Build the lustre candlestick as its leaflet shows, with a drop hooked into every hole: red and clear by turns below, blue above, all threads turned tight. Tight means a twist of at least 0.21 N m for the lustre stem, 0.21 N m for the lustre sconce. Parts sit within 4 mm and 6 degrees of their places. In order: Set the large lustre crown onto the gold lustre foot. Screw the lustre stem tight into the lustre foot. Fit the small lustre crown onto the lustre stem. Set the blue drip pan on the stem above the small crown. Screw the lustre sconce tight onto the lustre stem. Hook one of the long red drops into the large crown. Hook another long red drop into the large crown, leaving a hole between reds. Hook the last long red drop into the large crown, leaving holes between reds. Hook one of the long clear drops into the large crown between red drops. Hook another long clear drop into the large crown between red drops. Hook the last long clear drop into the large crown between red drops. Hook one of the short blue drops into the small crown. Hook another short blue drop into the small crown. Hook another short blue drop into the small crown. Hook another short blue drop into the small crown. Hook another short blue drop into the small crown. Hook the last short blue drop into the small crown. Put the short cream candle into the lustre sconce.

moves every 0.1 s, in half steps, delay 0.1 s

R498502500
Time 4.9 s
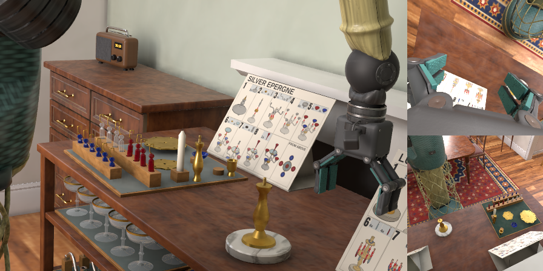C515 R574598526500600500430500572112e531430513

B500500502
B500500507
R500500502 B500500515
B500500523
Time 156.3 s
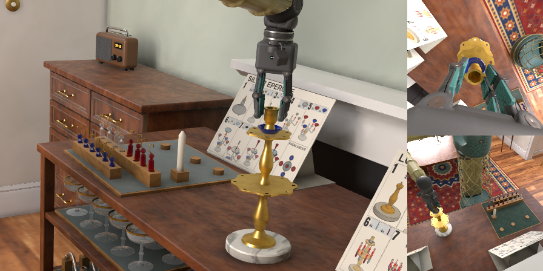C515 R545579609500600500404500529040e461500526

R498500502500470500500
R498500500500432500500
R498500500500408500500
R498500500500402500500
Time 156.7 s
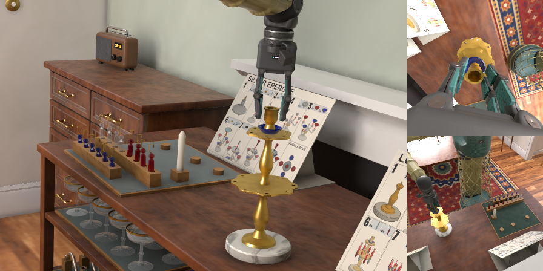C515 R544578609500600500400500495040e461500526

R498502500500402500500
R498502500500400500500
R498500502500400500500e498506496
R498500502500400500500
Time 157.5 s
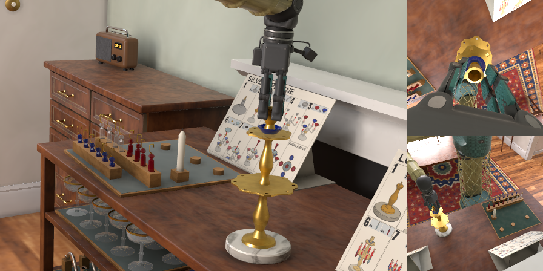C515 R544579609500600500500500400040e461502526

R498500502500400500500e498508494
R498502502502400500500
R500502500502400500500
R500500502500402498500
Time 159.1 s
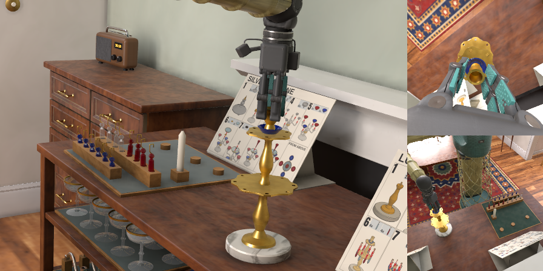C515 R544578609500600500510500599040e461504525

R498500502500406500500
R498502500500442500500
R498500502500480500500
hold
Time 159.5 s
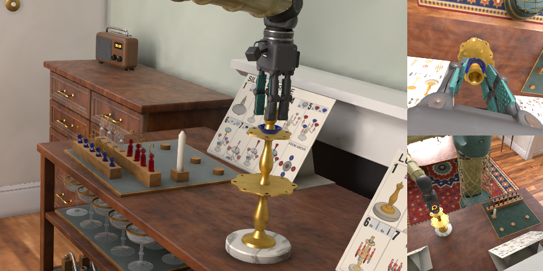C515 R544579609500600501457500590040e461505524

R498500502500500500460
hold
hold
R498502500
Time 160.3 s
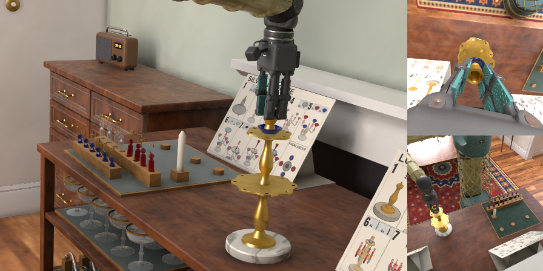C515 R545578610500600501478499597027e461505525

R498502500500600500500
R498502500500602500500e498498498
R498502498500602500500
R498502498500602500500
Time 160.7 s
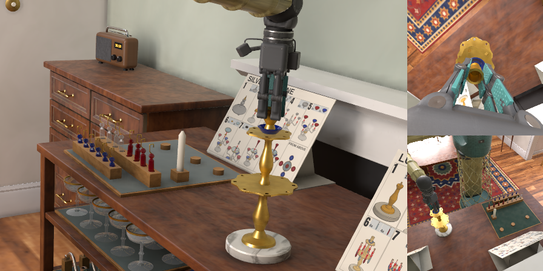C515 R545578610501600501551499586026e461504525

R498502498500600500500
R498500498500600500500
R498500498500600500500e500498500
R498500498500600500500
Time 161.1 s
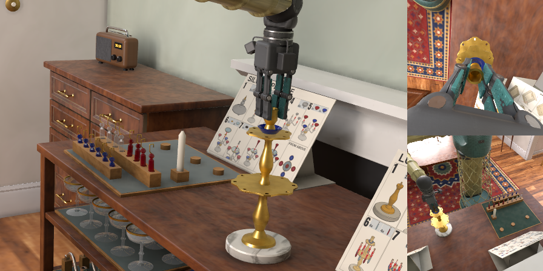C515 R545578610501600500596499528026e461504525

R496500498500602500500
R496500498500602500500
R496500498500600502500
R496500498500600502500e500500500
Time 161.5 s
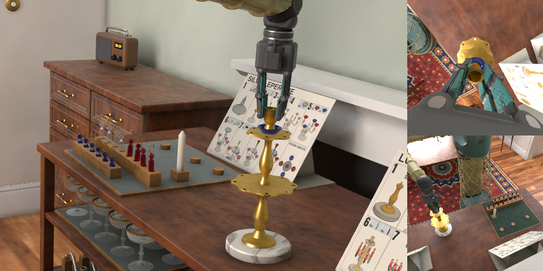C515 R545579610501600501589500454026e461502525

R496500498500600502500
R496500498500600502500
R496500498500600502500
R496500498500602500500
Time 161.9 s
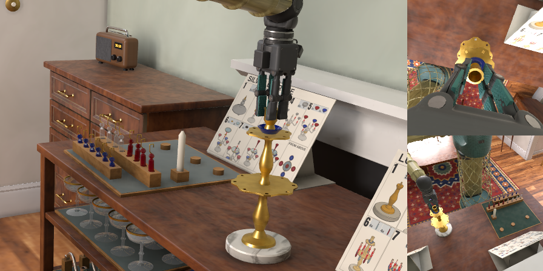C515 R545579610501600500533500406026e461502525

R496500498500602500500
R496500498500600502500e498498498
R496500498500600502500
R496500498500600500500
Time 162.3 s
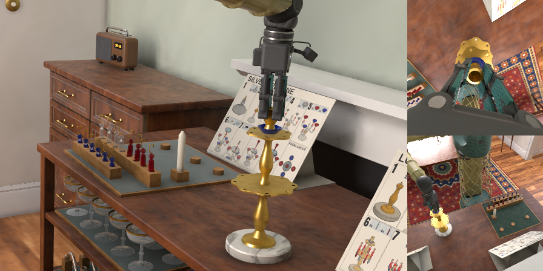C515 R545579610500600500459500409026e461501526

R496500498500600500500
R496500500500602500500
R496500500500602500500e498496498
R496500500500600500500
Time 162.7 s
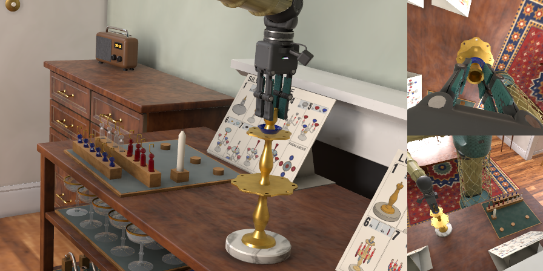C515 R545579610500600500407500463026e461500526

R496500500500600500500
R496500500500582500500
R496500500500542500500
hold
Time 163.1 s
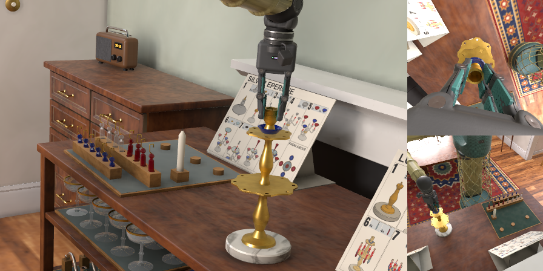C515 R545579610500600500403500526026e461499526

hold
R498500500
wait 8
R498500500500500500513
hold
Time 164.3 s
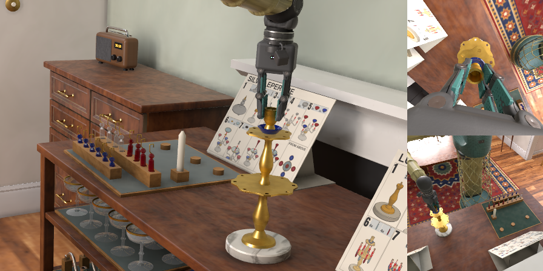C515 R545579610500600500404500527027e461499526

hold
hold
R498500502500478500500
R498500502500436500500
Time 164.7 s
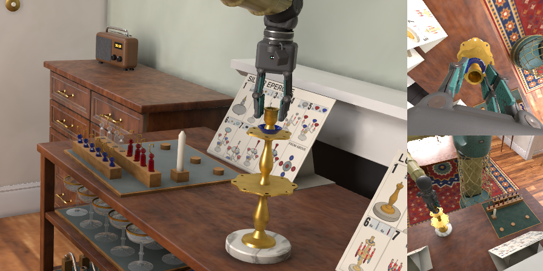C515 R545579609500600500402500521040e461499526

R498502500500410500500
R498502500500402500500
R498500502500400500500
R498500502500400500500
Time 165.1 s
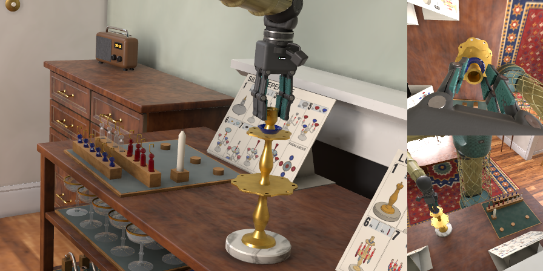C515 R544579609500600500413500451040e461500526

R498502502500400500500e498506496
R498502500500400500500
R498500500500400500500
R500498502500400500500
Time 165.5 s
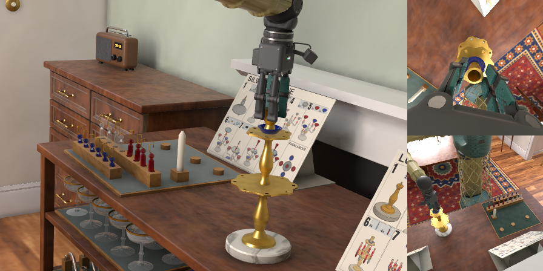C515 R544579609500600500470500404040e461501526

R498500502500400500500
R498502502500402500500
R498502500500402500500e498510494
R498500500500400500500
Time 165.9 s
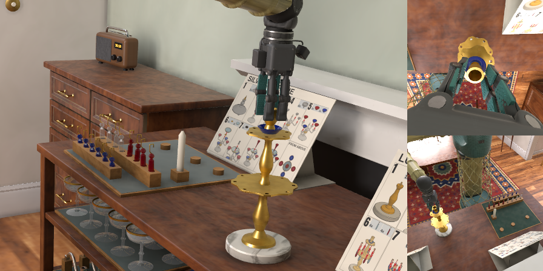C515 R544578609500600500544500410040e461502525

R500502500500400500500
R500500502500400500500
R498502504500400500500
R498502502500400500500
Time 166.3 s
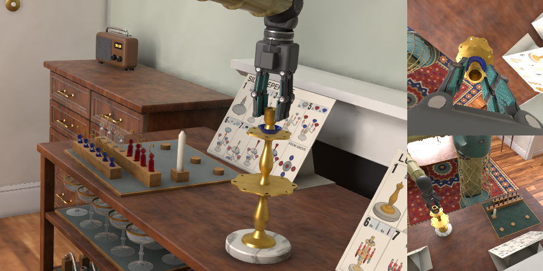C515 R544579609500600500594500465040e461503525

R498500500500400500500
R498500500500402500500
R498502502500402500500e498506496
R498502502500400500500
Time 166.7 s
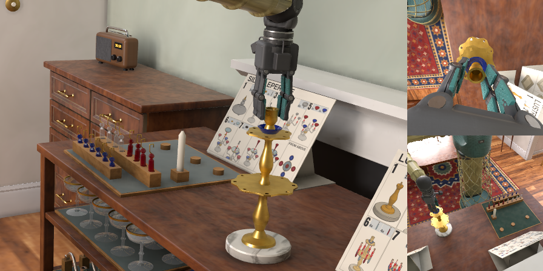C515 R544579609500600500592500539040e461503525

R500500502500400500500
R500498502500400500500
R498500502500400500500
R498502502500400500500
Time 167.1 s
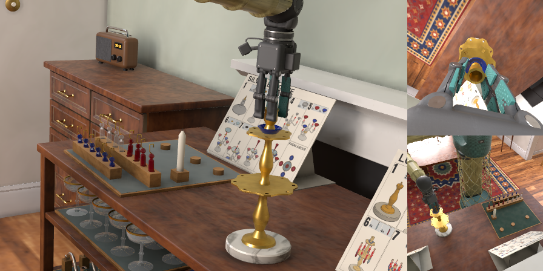C515 R544579609500600500540500592040e461504525

R498502502500400500500
R498500500500400500500e498506496
R498500500500406500500
R498502502500440500500
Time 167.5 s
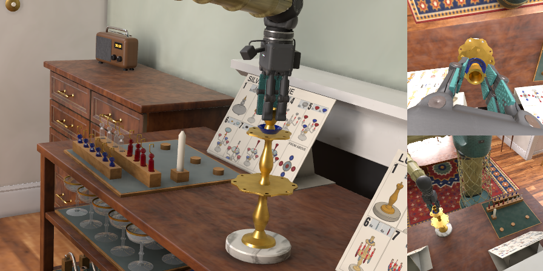C515 R544579609500600500467500594040e461505525

R498500502500478500500
hold
R498500502500500498460
hold
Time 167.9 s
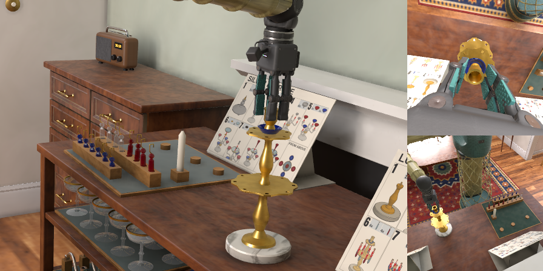C515 R544579609500600500458500591037e461505524

hold
R498502500
R498502500500504500500
R498502500500538502500
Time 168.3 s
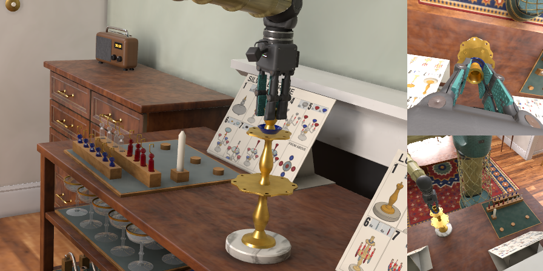C515 R545579610501600501459500591027e461505524

R498502500500578502500
R498502500500596500500
R498502500500600500500
R498502500500602500500e498498498
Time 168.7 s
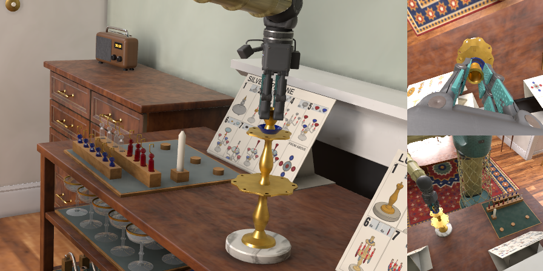C515 R545579610501600500522500597026e461504525

R498502498500602500500
R498502498500602500500
R498502498500602500500
R498502498500600500500
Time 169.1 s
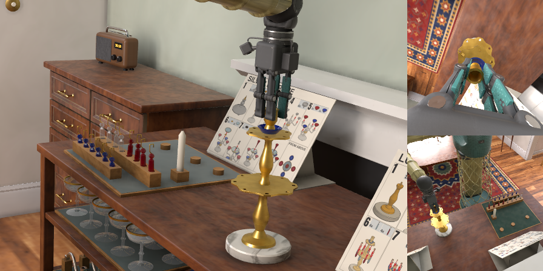C515 R545579610501600500584500555026e461503525

R498502498500600500500e498498498
R498500498500602500500
R496500498500602500500
R496500498500602500500
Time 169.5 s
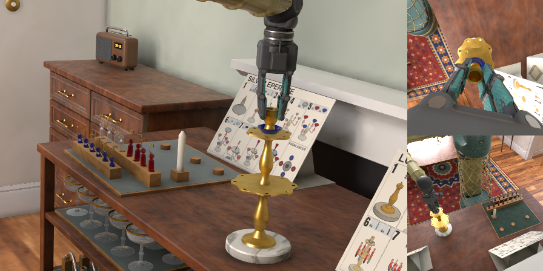C515 R545579610500600500598500482026e461503525

R496500498500602500500
R496500498500600500500e498500496
R496500498500600500500
R496500498500602500500
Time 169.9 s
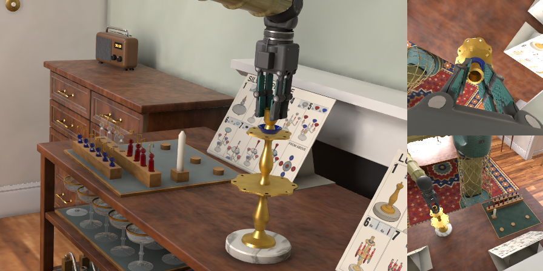C515 R545579610501600500559500420026e461502525

R496500498500602500500
R496500498500602500500
R496500498500600502500
R496500498500600502500e498500498
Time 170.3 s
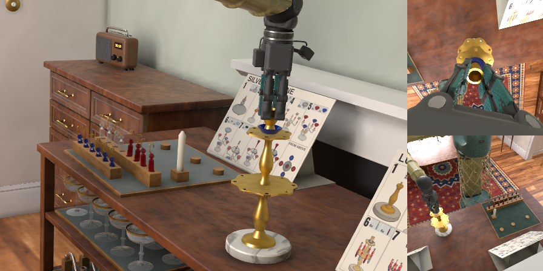C515 R545579610501600500488500401026e461501526

R496500498500602500500
R496500498500602500500
R496500500500602500500
R496500500500602500500
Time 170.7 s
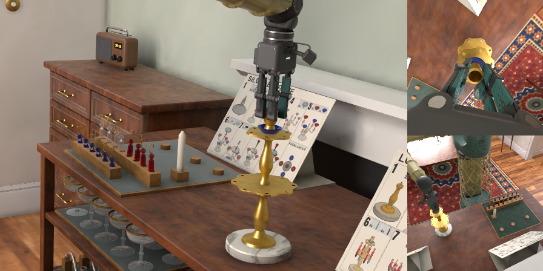C515 R545579610500600500423500437026e461500526

R496500500500600500500
R496500500500600500500
R496500500500602500500e498502496
R496500500500586500500
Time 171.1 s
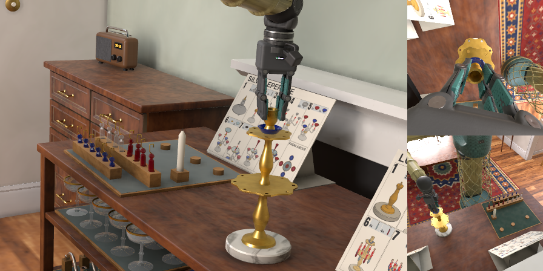C515 R545579610500600500400500507026e461500526

R496500500500546500500
R496500500500514500500
hold
hold
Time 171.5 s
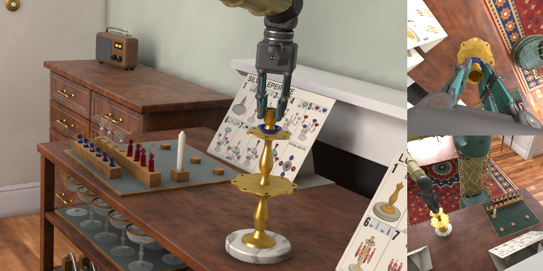C515 R545579610500600500404500527026e461500526

R498500500
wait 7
R498500500500500500513
hold
hold
hold
